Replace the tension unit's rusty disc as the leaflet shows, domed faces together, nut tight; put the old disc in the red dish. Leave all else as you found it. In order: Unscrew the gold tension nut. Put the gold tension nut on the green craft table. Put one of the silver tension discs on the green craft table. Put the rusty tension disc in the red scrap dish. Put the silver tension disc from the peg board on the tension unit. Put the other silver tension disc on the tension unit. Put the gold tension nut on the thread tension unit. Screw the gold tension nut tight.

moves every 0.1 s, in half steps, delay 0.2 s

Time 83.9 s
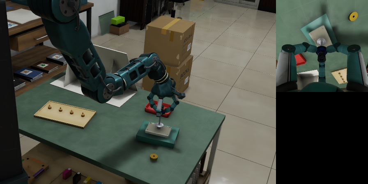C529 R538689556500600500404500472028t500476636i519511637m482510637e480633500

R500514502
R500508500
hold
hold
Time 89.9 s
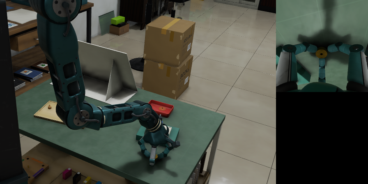C529 R532719519500600500406500465028t500479637i520511637m481511637e464643475

Rt500508496i490494494m510494494
hold
Rt500506497
R500496500
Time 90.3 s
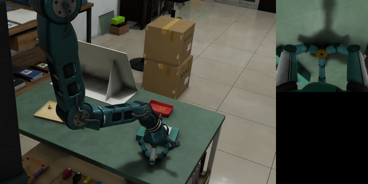C529 R532719519500600500406500465024t500479635i518510634m482510635e464643475

R500492500
R500476502t500506497
R500458506500498500500
R504440522500490500500
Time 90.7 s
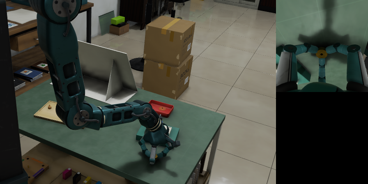C529 R532716519500600500406500465024t500480635i518510634m482510635e464643475

R507430540500482500500
R509418552500478502500
R509416558498476502500
R511424568498482500500
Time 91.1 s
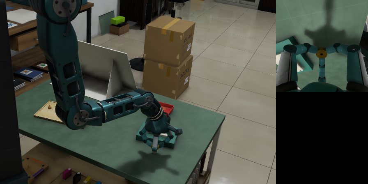C529 R533701526500600500411500455024t500480635i518510634m482510635e466642477

R513438580500488500500
R514462592500490502500
R516486594500490502500
R513498580502492500500
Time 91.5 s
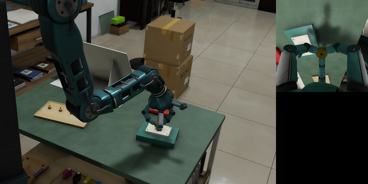C529 R536689540500600500416500446024t500480635i518510634m482510635e474639488

R509502560
R503502530
hold
R500498498
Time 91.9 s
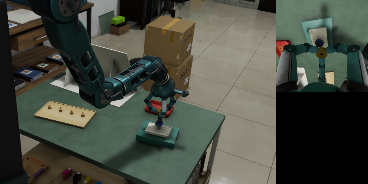C529 R538689556500600500418500442024t500480635i518510634m482510635e480634497

hold
hold
hold
R502508500
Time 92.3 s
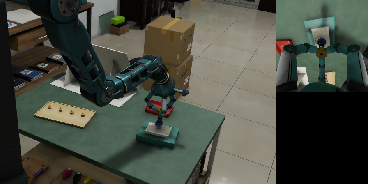C529 R538689556500600500418500442024t500480635i518510634m482510635e480634497

R502516500
R502518500
R500516500
R500510500500506500500
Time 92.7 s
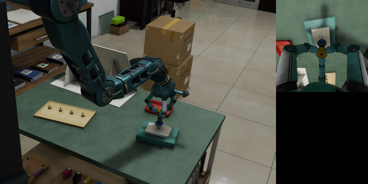C529 R538691556500600500418500442024t500480635i518510634m482510635e480634497

R500504500500514500500
R500502500500530500500
R500502500498548500500
R500502500498574500500
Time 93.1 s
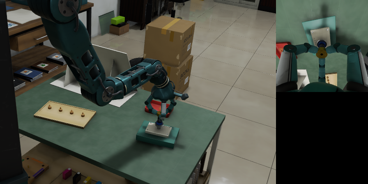C529 R538693556500600500412500452024t500480635i518510635m482510635e480634498

R500502500500598500500
R500502500500610508500
R500502500504614516500
R500502500510616520500
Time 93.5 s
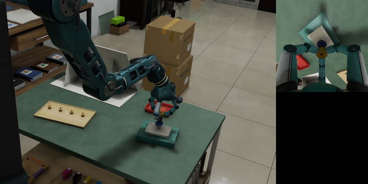C529 R538693556497600501401497517024t500480635i517510635m482510635e483629506

R500500500514614518500
R500500500514614512500
R500500502510616508500i492496496m509495494
R500500502506616504500
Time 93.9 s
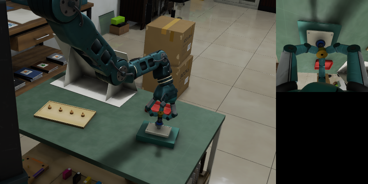C529 R538693557492598516449482584024t500481633i518510635m482510635e492620513

R500500502504618502500
R500500502502616500500
R502500500500616500500
R502500500500618500500
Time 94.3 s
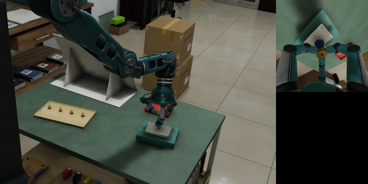C529 R539693557507598520532479593024t500481633i518510635m482510635e497616515

R502500500502618500500t500504500i491496495m510495494
R502502500502616498500i491496495m510495494
R502502500502616498500i491496495m510495494
R502502500502618500500i491496494m510495493
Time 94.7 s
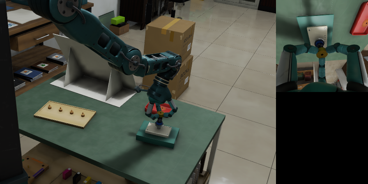C529 R539693557520598507591479536024t500480634i518510636m482510635e499615514

R502502500502618500500i491496494m510495493
R502502500500618498500i491496494m510495493
R500502500500616498500i491496494m510495493
R500502500500618498500i491496494m510495493
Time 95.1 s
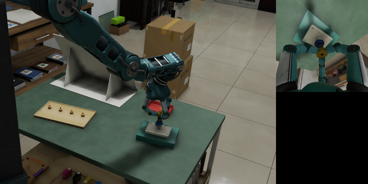C529 R539693556518598489586479453024t500480634i517510636m482510636e497620509

R500502498500616498500i491496494m510495493
R500502498500616498500i491497494m510495493
R500502498500616498500i491497494m510495493
R500502498500616498500t500504500i491497494m510495493
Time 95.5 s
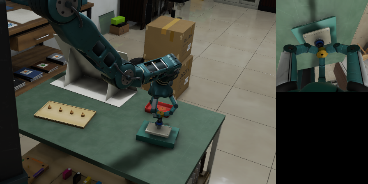C529 R539693556503598479519479404024t500480634i517510636m482510636e493625505

R500502500500612498500i490497494m510495493
R500502500500574498500i490497494m510495493
Ri490497494m510495493
R500502502498504500500i491497494m510495493
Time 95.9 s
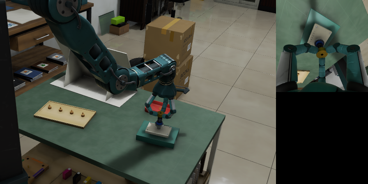C529 R538693556489598483449480417024t500480634i517510635m482510636e489627504

Ri490497494m510495493
Ri490497494m510495493
Rt500503500i492497495m508496494
R500500500498496500500t500501500i497499498m503498498
